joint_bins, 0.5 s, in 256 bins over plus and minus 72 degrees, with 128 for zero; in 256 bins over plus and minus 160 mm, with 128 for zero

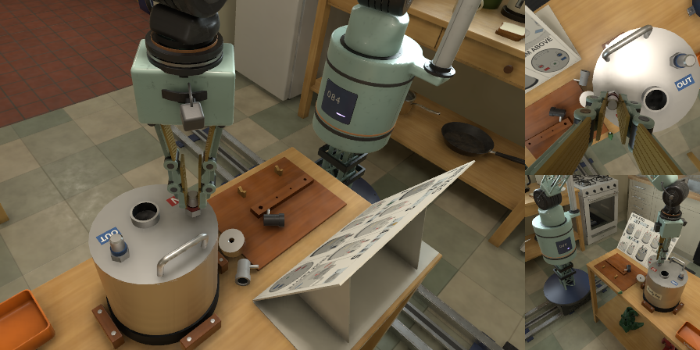R joints -15 41 89 0 51 -37, 852 212 259, 0 0 -100, 79 -62 0, 18. Torso joints 148. Camera 1094 581 720, -54 -49 -69, -73 68 9

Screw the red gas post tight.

128 128 128 128 128 206 0 128
